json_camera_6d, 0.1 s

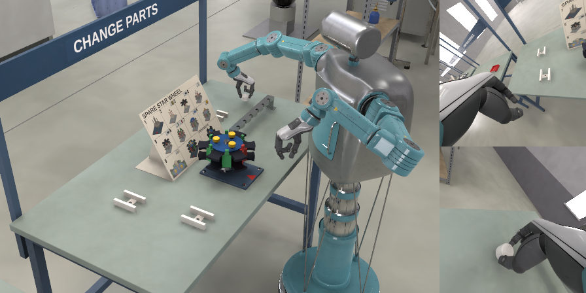R 128 -249 2806, -1 84 54, 100 1 1, 15, tips 22 25 124, 19 65 125, 7 44 63. L 214 28 1818, -1 84 54, 97 -13 22, 6, tips 15 -32 124, 16 -62 125, 6 -44 74. Base. Camera 1348, 1 -84 -54
{"right": {"position": [0.128, -0.249, 2.806], "rotation": [-0.003, -0.543, 0.840, 1.000, 0.008, 0.009], "gripper": 0.015, "thumb": [0.022, 0.025, 0.124], "index": [0.019, 0.065, 0.125], "middle": [0.007, 0.044, 0.063]}, "left": {"position": [0.214, 0.028, 1.818], "rotation": [-0.257, -0.523, 0.813, 0.966, -0.132, 0.220], "gripper": 0.006, "thumb": [0.015, -0.032, 0.124], "index": [0.016, -0.062, 0.125], "middle": [0.006, -0.044, 0.074]}, "base": [0.000, 0.000, 0.000]}

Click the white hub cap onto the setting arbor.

{"right": {"position": [0.116, -0.254, 2.766], "rotation": [-0.199, -0.529, 0.825, 0.980, -0.097, 0.174], "gripper": 0.000, "thumb": [0.020, 0.053, 0.114], "index": [0.020, 0.039, 0.114], "middle": [0.007, 0.045, 0.063]}, "left": {"position": [0.214, 0.028, 1.818], "rotation": [-0.257, -0.523, 0.812, 0.966, -0.132, 0.220], "gripper": 0.006, "thumb": [0.015, -0.032, 0.124], "index": [0.016, -0.062, 0.125], "middle": [0.006, -0.044, 0.073]}, "base": [0.000, 0.000, 0.000]}
